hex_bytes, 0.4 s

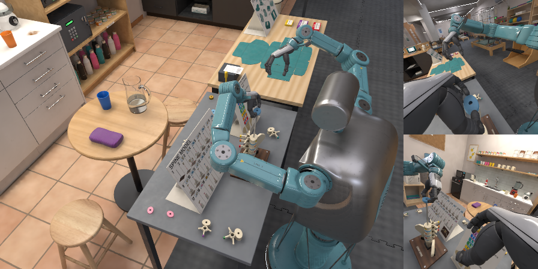R 336 870 1268, -10 88 -46, -100 -9 4, 55, tips 15 12 124, 23 81 125, 6 81 125. L 215 905 1024, 40 90 -18, -39 0 -92, 25, tips 16 -19 107, 17 -74 107, 6 -45 63. Base. Camera 1988, -3 71 70, 100 4 0

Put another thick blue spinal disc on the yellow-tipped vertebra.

8008008008008008006D78008008008008008008008008007D18038637F480882DE53800800800800800800800800800800800800
